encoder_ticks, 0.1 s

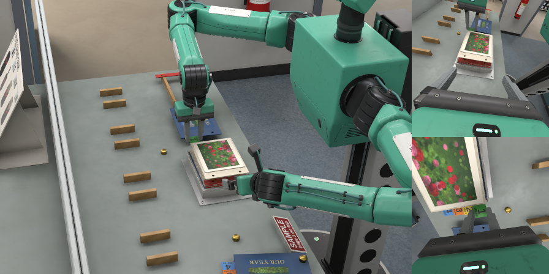R joints 91 33 -94 116 -91 86 -5, 480 -81 78, -1 1 -100, 100 -1 -1, 29. L joints 108 80 -122 128 139 -44 107, 416 215 124, -1 -84 -54, -100 1 0, 110. Torso joints 626. Base. Camera 924 1451 1170, -25 -79 -57, -96 28 3
3085,2418,976,3372,1018,3026,1986,29,3278,2959,664,3500,3635,1549,3261,110,626,0,0,2048

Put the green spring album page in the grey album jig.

3082,2420,975,3372,1015,3023,1985,0,3278,2959,664,3500,3635,1549,3261,110,626,0,0,2048
